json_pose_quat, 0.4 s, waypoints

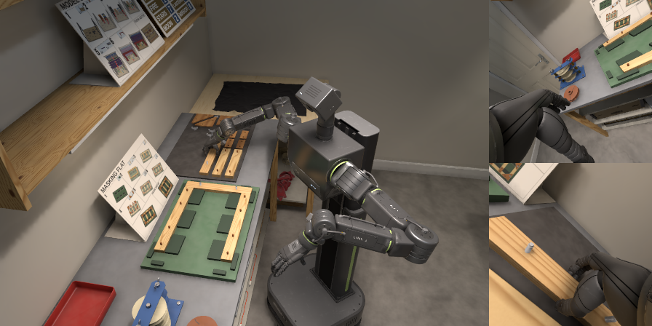R 284 -618 24, 0 0 -100, 77 -64 0, 38, tips 13 13 105, 20 64 105, 5 64 106, -8 34 49, -17 32 46. L 421 330 225, 0 0 -100, -96 26 0, 81, tips 13 10 103, 18 -89 104, 3 -90 105, -11 -90 102, -24 -88 86. Base. Camera 896 991 1243, -36 -72 -60, -88 47 -3
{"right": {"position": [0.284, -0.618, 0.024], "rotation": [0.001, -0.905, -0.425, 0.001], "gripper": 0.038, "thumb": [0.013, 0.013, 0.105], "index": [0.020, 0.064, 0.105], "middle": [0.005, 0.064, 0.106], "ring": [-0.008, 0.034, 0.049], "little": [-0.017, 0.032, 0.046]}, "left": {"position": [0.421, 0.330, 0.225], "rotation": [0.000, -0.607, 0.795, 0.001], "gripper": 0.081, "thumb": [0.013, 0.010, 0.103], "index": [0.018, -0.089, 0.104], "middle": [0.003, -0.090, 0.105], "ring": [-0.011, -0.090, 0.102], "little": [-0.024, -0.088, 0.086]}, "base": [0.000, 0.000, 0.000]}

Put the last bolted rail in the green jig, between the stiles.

{"right": {"position": [0.283, -0.618, 0.066], "gripper": 0.023, "thumb": [0.016, 0.048, 0.093], "index": [0.018, 0.046, 0.101], "middle": [0.005, 0.045, 0.099], "little": [-0.016, 0.032, 0.046]}}
